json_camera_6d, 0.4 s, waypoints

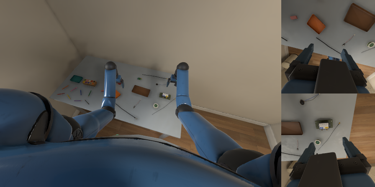R 293 -68 859, 0 51 86, 98 15 -9, 94. L -207 -72 853, 0 51 86, 98 15 -9, 94. Base. Camera 1754, 0 -50 -86
{"right": {"position": [0.293, -0.068, 0.859], "rotation": [0.175, -0.849, 0.498, 0.985, 0.151, -0.088], "gripper": 0.094}, "left": {"position": [-0.207, -0.072, 0.853], "rotation": [0.174, -0.849, 0.499, 0.985, 0.150, -0.088], "gripper": 0.094}, "base": [0.000, 0.000, 0.000]}

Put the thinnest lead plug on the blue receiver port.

{"right": {"position": [0.310, -0.063, 0.862], "rotation": [0.336, -0.802, 0.493, 0.942, 0.295, -0.162], "gripper": 0.054}, "left": {"position": [-0.111, -0.051, 0.849], "rotation": [0.316, -0.867, 0.386, 0.946, 0.259, -0.194], "gripper": 0.054}, "base": [0.000, 0.000, 0.000]}
